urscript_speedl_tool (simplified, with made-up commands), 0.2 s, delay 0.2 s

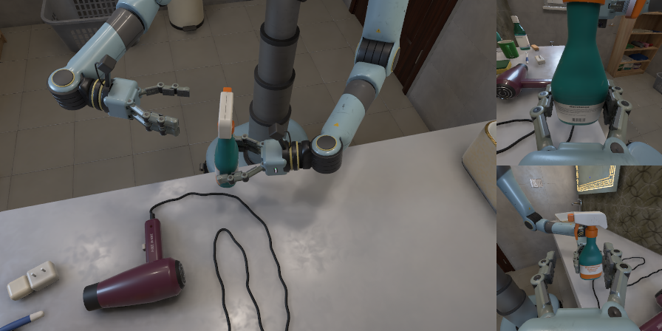R -117 549 502, 99 7 -14, -14 2 -99, 78. L -38 663 456, -98 18 3, 3 0 100, 79. Camera 797, 3 83 56, 100 -3 0

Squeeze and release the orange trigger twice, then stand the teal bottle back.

right: speedl(in_tool([0.000, 0.000, 0.000, 0.00, 0.00, 0.00]), a=5)
right: rq_move(64)
left: speedl(in_tool([0.002, 0.006, 0.007, 0.00, 0.00, 0.00]), a=5)
left: rq_move(68)
